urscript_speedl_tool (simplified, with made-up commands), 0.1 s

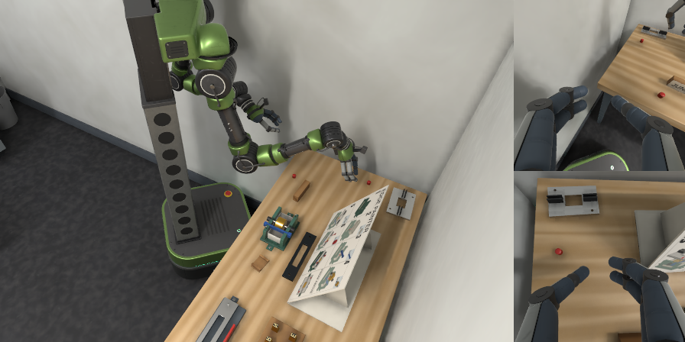R 393 1113 1006, 38 87 -32, -46 -12 -88, 28, tips 0 -23 146, 12 21 147, -12 22 147. L 101 1111 1295, 82 57 -6, -7 0 -100, 34, tips 0 26 145, 12 -25 147, -12 -25 147. Base. Camera 1229, 1 74 68, 100 -1 0

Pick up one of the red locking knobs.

right: speedl(in_tool([0.078, -0.121, 0.029, 0.09, -0.61, -0.32]), a=5)
right: rq_move(198)
right: set_thumb([0.000, 0.000, 0.000])
right: set_index([0.000, 0.000, 0.000])
right: set_middle([0.000, 0.000, 0.000])
left: speedl(in_tool([0.000, 0.000, 0.000, 0.00, 0.00, 0.00]), a=5)
left: rq_move(186)
left: set_thumb([0.000, 0.000, 0.000])
left: set_index([0.000, 0.000, 0.000])
left: set_middle([0.000, 0.000, 0.000])
set_base([0.000, 0.000, 0.00])
